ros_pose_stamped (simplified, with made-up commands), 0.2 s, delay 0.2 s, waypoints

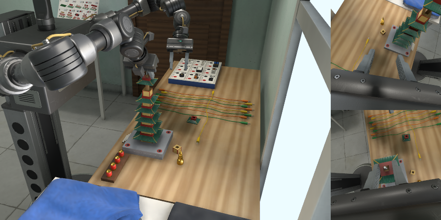R 448 7 322, -1 63 -78, 100 2 0, 29. L 519 199 288, 12 -62 -78, -98 -19 0, 51. Base. Camera 803 -933 762, -25 82 -51, 96 29 1
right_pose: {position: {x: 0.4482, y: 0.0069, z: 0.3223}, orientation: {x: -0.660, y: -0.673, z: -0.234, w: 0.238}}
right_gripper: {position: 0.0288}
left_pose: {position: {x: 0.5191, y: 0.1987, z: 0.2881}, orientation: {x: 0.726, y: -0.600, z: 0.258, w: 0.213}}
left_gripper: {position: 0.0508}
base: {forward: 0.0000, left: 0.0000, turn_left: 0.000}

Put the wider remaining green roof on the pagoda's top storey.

right_pose: {position: {x: 0.4477, y: 0.0067, z: 0.2912}, orientation: {x: -0.660, y: -0.672, z: -0.234, w: 0.240}}
right_gripper: {position: 0.0005}
left_pose: {position: {x: 0.5191, y: 0.1976, z: 0.2879}, orientation: {x: 0.726, y: -0.600, z: 0.258, w: 0.213}}
base: {forward: 0.0000, left: 0.0000, turn_left: 0.001}
